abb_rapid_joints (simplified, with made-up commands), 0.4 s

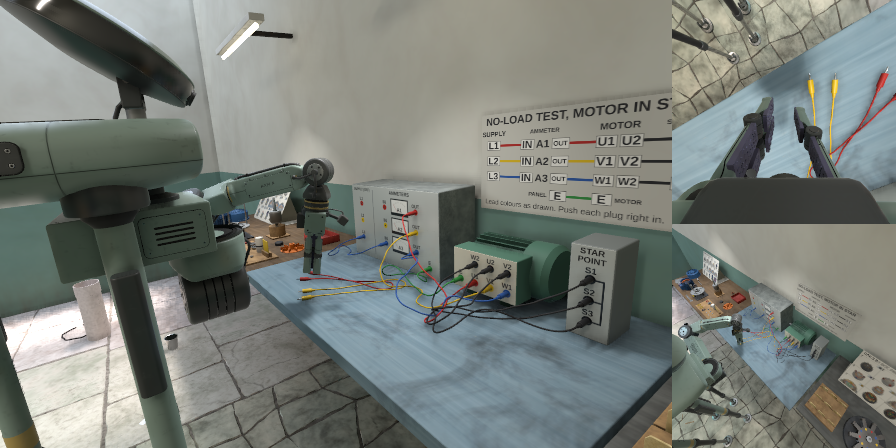R joints -90 104 66 127 -118 -109 166, 503 153 127, -14 8 -99, 48 88 0, 26. Torso joints 594. Base. Camera 124 -654 437, 48 85 -23, 85 -51 -8
MoveAbsJ [-90.1,103.6,65.8,127.2,-118.1,-109.4,165.6], v10, fine, tool0;
g_MoveTo 26.2;
Set_torso [594.1];
Set_base [0.0,0.0,0.0];

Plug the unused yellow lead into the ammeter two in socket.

MoveAbsJ [-90.1,103.5,65.9,127.1,-118.1,-109.3,165.6], v200, fine, tool0;
Set_base [18.1,66.6,0.0];
